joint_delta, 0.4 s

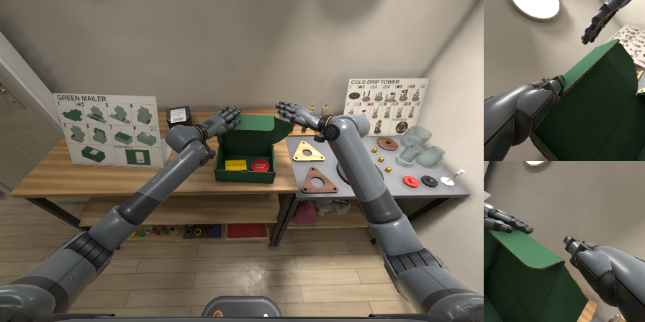R joints 20 30 -9 105 53 -53 0, 660 -169 1001, 29 42 -86, 82 36 45, 28, tips 57 103 74, 33 142 98, 6 153 101, -22 144 97. L joints 26 30 -33 99 24 -34 16, 682 64 964, 46 -27 -85, -71 46 -53, 29, tips 58 -103 74, 34 -144 95, 6 -153 102, -22 -144 97. Torso joints 682. Base. Head 0 49. Camera 126 0 1434, 66 0 -75, 0 -100 0

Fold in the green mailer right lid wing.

R520526617339818405398499t499500500i500502497m500500501r500500500 L503499495490504495499498t500500501i500503504m500501498r500500499 B500500500
